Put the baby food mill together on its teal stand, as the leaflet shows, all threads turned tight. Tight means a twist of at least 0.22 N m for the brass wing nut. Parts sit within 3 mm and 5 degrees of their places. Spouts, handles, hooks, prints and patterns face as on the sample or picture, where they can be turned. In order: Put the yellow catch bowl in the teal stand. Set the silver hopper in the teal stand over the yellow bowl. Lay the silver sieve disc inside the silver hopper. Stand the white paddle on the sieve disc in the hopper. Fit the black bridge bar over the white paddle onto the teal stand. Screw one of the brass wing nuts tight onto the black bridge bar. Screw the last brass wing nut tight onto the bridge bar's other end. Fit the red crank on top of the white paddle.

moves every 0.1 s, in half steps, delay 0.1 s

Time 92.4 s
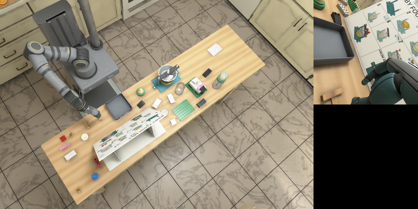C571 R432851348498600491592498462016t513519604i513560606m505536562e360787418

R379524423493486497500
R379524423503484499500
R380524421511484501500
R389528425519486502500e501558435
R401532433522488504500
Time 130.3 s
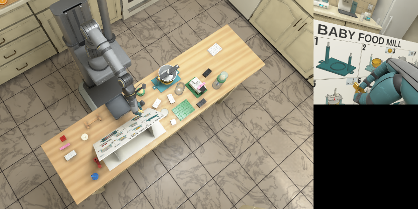C571 R503823349539592498493500400004t513526604i513550606m506537555e438762437

R578506590498474499500
R588506601498470499500
R592506608498470499500
R593506608500470500500
R593506608500470500500
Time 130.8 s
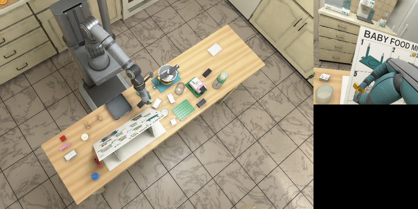C571 R518824367539592503511499401004t513526604i513550606m506537555e438762442

R594506607500468500500
R594506607500468500500
R594506607499468497500
R592506608499468497500
R586506611499468497500
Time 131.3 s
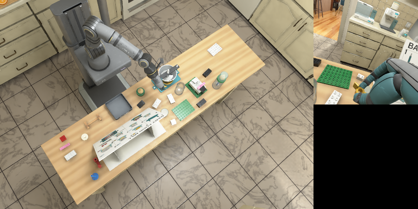C571 R538825390537592511533498406004t513526604i513550606m506537555e441762441

R576510618500470500500
R564512626500470500500
R554514628501470498500
R547516623499470497500
R543520609501474498500
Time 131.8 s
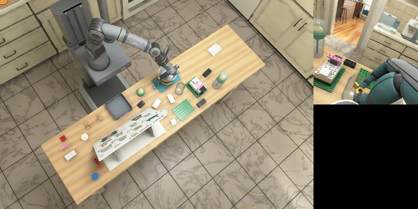C571 R553828416534592519553497415004t513526604i513550606m506537555e447763440

R531530578500480500500
R518538543
R504530515
R500518504
R498504499501500498500
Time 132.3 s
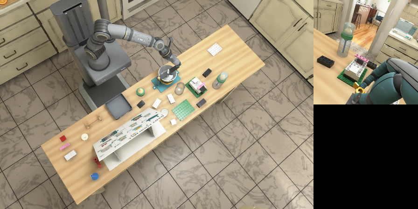C571 R559834431532592523563497423004t513526604i513550606m506537555e452765440

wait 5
R499498497
hold
hold
R498500495
R498506495
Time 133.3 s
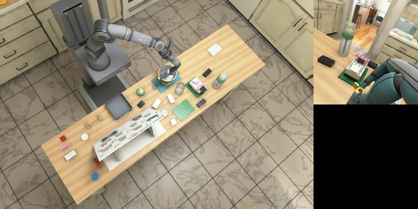C571 R559834432532592523563497423004t513526604i513550606m506537555e452765440

R498510495
R499514497
R499512497
R499510497
R499508497
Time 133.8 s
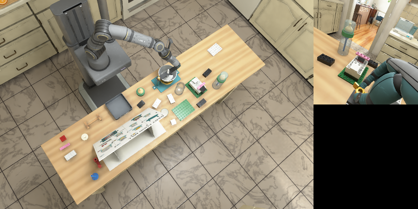C571 R559837431532592523564497423004t513526604i513550606m506537555e453765440

R499508497
R499510497
R499510497
R499510497
R499510497
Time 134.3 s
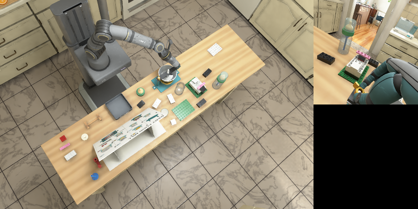C571 R559839431532592523563497423004t513526604i513549606m506537555e454766439

hold
hold
hold
R497502501t500506499i501495499
R494502504499500502500t500502500i500498500
R493500506495500506500t500499500i500501500
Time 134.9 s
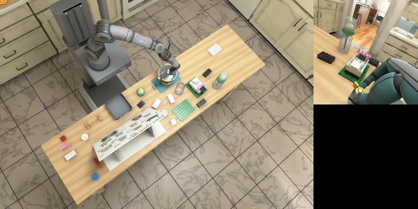C571 R559840431532592523563497423004t514526605i513550606m506537555e454766439

R493498506489500515500t500498500
R493496506486498520500t500497500i500500499
R489496504486496522500t500496500i500500499
R484496501486492522500t500494500i500504499m500500501
R478494501484492521500t499490500i500510499m500500504
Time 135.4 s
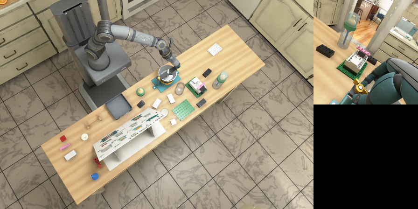C571 R558840432522596516564498424011t514523605i513556606m506537555e455766440

R474494504484492521500t499492500i500510498
R473496507483492523500t499496500i500507499m500500505
R474498519483492523500i500501500m500500504
R476498529484490521500
R488498536487490514500
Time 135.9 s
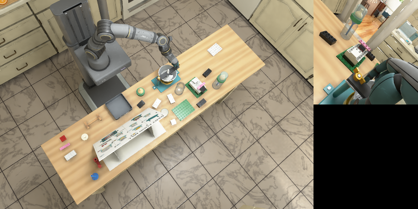C571 R552839434506600505569499428023t513515605i513566605m506537561e455766440

R500500538491490509500i500497500
R515500531496492505500i500495500
R527500523499492502500i501494500
R536500508500490500500e530516483
R540502494500490500500i502496500
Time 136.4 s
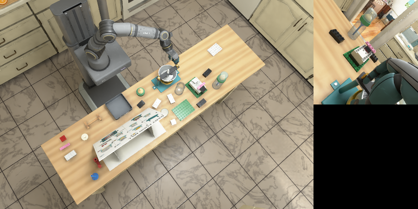C571 R553839440500600499574500432022t513515605i512563605m506537562e458767441

R534502474500490500500
R522500462500490500500i501502501
R505500456503492499500i501504501
R489500456503492499500i500506501
R473502463500492500500i499507500
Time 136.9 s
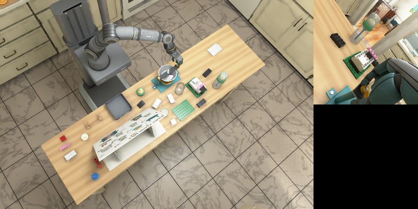C571 R559839435500600500578500438020t513515605i514559605m506537562e462770438

R461500475500492500500i499506500
R457500494500492500500
R458500510500492500500i498501500
R469500525500492500500
R481500533500492500500i498495499
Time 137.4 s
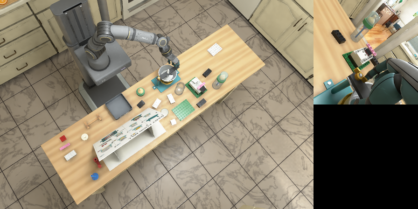C571 R552839433500600500582500443025t513515605i513570606m506537562e455766438

R500500535502492501500i499493499
R516500532502492501500i500492499
R530500520500492500500i502492500
R538500508500490500500i502494500
R539500491500490500500
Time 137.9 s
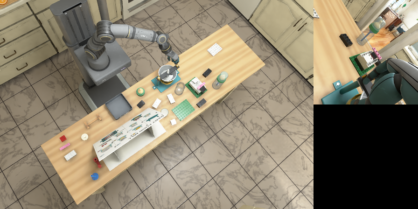C571 R553839439500600500585500447021t512515605i512561605m506537562e455766439

R534500474500490500500
R520502461500490500500i500503501
R505502454500492500500i500505501
R487502457500492500500i500507501
R472500461500492500500i499507501
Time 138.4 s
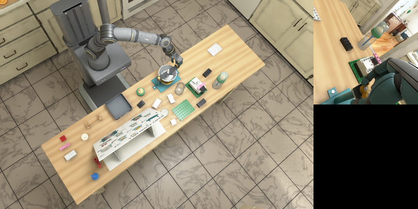C571 R558840434500600499589500454020t512515605i514560605m506537562e459769436

R460500477500492500500i498505500
R456498495500492500500
R461500513500492500500
R471500526500492500500i499497500
R485500533502492501500i500495500
